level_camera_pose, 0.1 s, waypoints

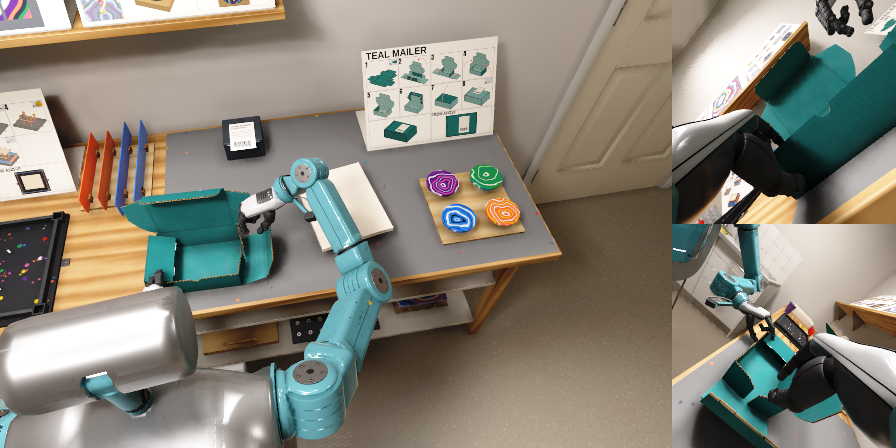R -204 942 648, -25 97 -4, -95 -25 -17, 7, tips 15 31 124, 15 63 126, 6 43 74. L -433 1040 546, -16 63 76, 13 78 -61, 29, tips 16 -17 124, 15 -80 125, 6 -44 72. Base. Camera 1887, 0 82 58, 100 0 0
R449735412475597496405475483007t500500500i500500500m500500500 L392760386484563576513578439029t500500500i500500500m500500500 B500500500

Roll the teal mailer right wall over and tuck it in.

R462737415469595494407468483008t500500499i500499500 L391762386484565575513576437015t500499500i502520497 B500501500
